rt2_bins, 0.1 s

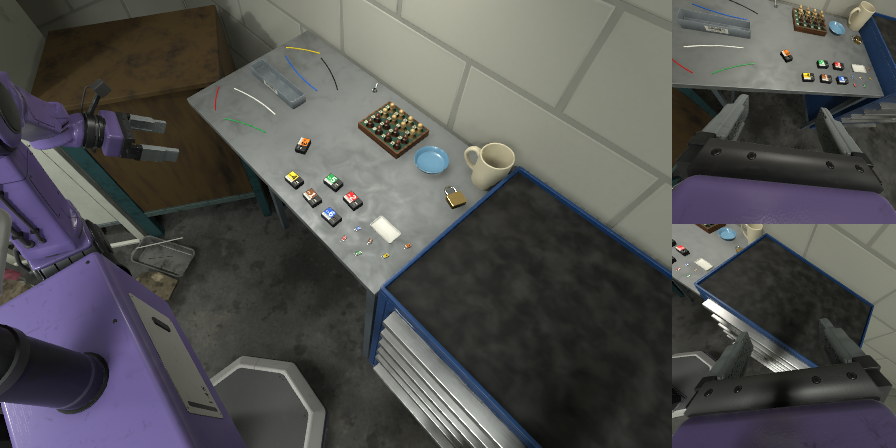R 428 -448 319, 71 34 -62, 63 -69 35, 94. L 301 452 196, 77 -15 -61, -13 -99 9, 94. Camera 276 -250 824, 26 42 -87, 80 -60 -5

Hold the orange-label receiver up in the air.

0 128 128 128 128 128 128 16 128 128 128 128 128 128 8
